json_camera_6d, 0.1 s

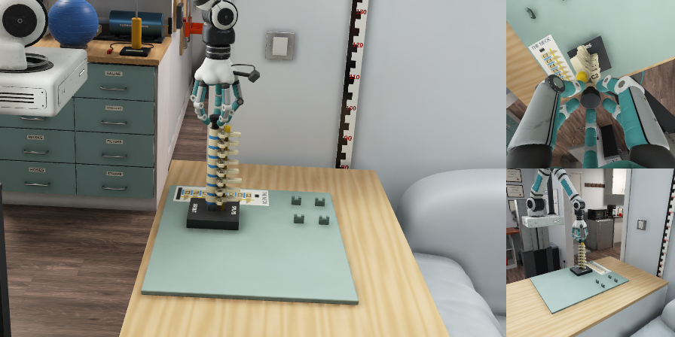R -93 -127 1803, -6 93 35, -98 2 -22, 40, tips 0 -28 147, 27 -9 147, 17 23 146, -16 23 147, -26 -8 147. Base. Camera 802, 6 -94 -35
{"arm": {"position": [-0.093, -0.127, 1.803], "rotation": [0.210, 0.358, -0.910, -0.976, 0.019, -0.217], "gripper": 0.040, "thumb": [0.000, -0.028, 0.147], "index": [0.027, -0.009, 0.147], "middle": [0.017, 0.023, 0.146], "ring": [-0.016, 0.023, 0.147], "little": [-0.026, -0.008, 0.147]}, "base": [0.000, 0.000, 0.000]}

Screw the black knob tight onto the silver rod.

{"arm": {"position": [-0.093, -0.127, 1.803], "rotation": [0.144, 0.357, -0.923, -0.988, -0.001, -0.155], "gripper": 0.033, "thumb": [0.000, -0.023, 0.147], "index": [0.021, -0.007, 0.147], "middle": [0.014, 0.020, 0.147], "ring": [-0.013, 0.019, 0.147], "little": [-0.021, -0.007, 0.147]}, "base": [0.000, 0.000, 0.000]}
